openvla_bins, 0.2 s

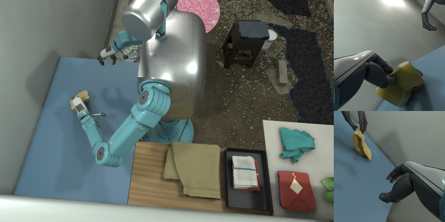R -364 -297 1314, -16 42 89, -98 5 -20, 46, tips 15 16 124, 21 78 125, 4 77 125. L -509 -58 1216, -45 -22 87, 43 80 43, 5, tips 16 -30 124, 22 -50 126, 5 -50 127. Base. Camera 1213, 2 -40 -92

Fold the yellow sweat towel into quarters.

128 128 128 128 128 128 123 128 128 128 128 128 128 128 128 128 133 139 132 135 123 130 1 128 128 128 128 128 128 128 128 128 128 128 128
